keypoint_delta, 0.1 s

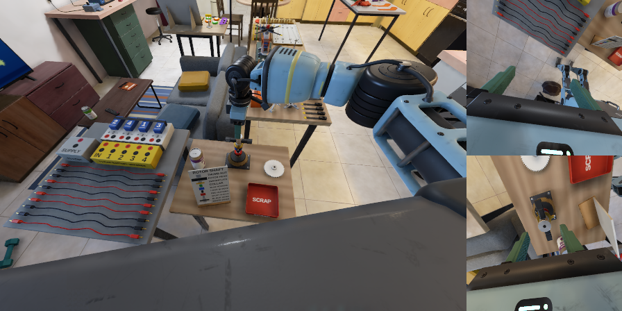R 23 425 420, 0 100 -1, -17 -1 -99, 61. L -458 141 64, 0 100 0, 99 0 16, 110. Base. Head -9 55. Camera 651, 0 82 57, 100 0 0

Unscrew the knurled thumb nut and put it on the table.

R499507499503500499497500501 L500500500 B500500500
